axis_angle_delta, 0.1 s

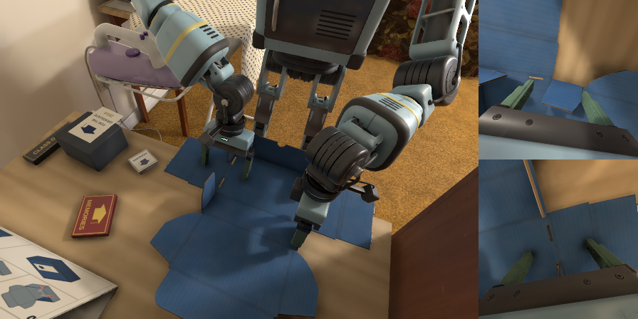R 453 -106 16, 21 -1 -98, -7 -100 0, 103. L 549 113 49, 6 1 -100, 99 -9 6, 91. Base. Camera 838 43 565, -60 -17 -78, -33 94 4

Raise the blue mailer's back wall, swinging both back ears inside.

right position: 0.0 -0.1 -1.5; rotation: -0.16 0.04 -0.99 1.3; gripper: 10.4
left position: -1.8 0.1 1.7; rotation: -0.04 1.00 0.00 1.8; gripper: 9.0
base: 0.0 0.0 0.0
